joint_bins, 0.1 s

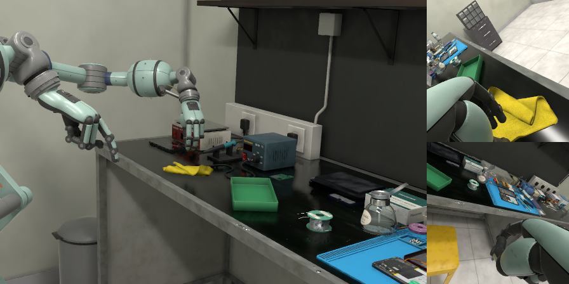R joints 92 57 -80 130 -117 84 -112, 488 -187 192, 1 0 -100, 100 9 1, 0, tips 33 78 94, 29 109 121, 5 40 64, -10 38 59. L joints 52 67 -45 77 106 -75 -58, 542 449 73, -1 -1 -100, -51 86 0, 22, tips 16 -28 125, 24 -65 126, 6 -65 125, -10 -40 66. Torso joints 319. Camera 911 -1066 460, -18 95 -23, 98 20 4

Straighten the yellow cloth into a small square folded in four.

128 128 128 128 128 128 128 0 128 128 128 128 128 128 128 128 128 128 128 128 128 125 128 126 129 127 122 57 128 128 128 128 128 128 128 128 128 128 128 128 128
